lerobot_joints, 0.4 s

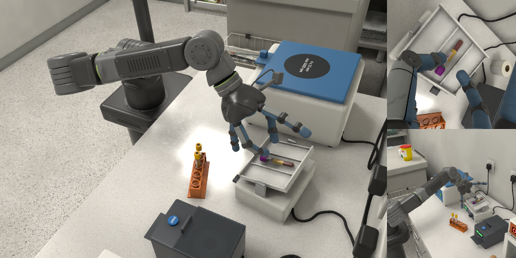R joints -91 -67 -71 101 99 -67 -62, 563 -236 1053, 63 -9 -77, -14 -99 0, 26, tips 0 -21 146, 106 0 136, 0 22 146, -106 0 136. Camera 723 -769 1628, -40 61 -69, 87 48 -9
{"j1.pos": -91.0, "j2.pos": -67.0, "j3.pos": -71.3, "j4.pos": 100.7, "j5.pos": 98.9, "j6.pos": -67.0, "j7.pos": -61.8, "grip.pos": 18, "thumb_x.pos": 0.0, "thumb_y.pos": -20.7, "thumb_z.pos": 146.3, "index_x.pos": 105.8, "index_y.pos": 0.0, "index_z.pos": 135.7, "middle_x.pos": 0.1, "middle_y.pos": 21.6, "middle_z.pos": 146.3, "ring_x.pos": -105.9, "ring_y.pos": 0.0, "ring_z.pos": 135.7}

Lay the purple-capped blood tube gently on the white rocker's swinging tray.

{"j1.pos": -85.7, "j2.pos": -65.4, "j3.pos": -63.2, "j4.pos": 102.5, "j5.pos": 101.9, "j6.pos": -69.3, "j7.pos": -62.3, "grip.pos": 17, "thumb_x.pos": 0.0, "thumb_y.pos": -20.7, "thumb_z.pos": 146.3, "index_x.pos": 114.8, "index_y.pos": 0.0, "index_z.pos": 129.2, "middle_x.pos": 0.1, "middle_y.pos": 20.1, "middle_z.pos": 146.1, "ring_x.pos": -114.8, "ring_y.pos": 0.0, "ring_z.pos": 129.2}
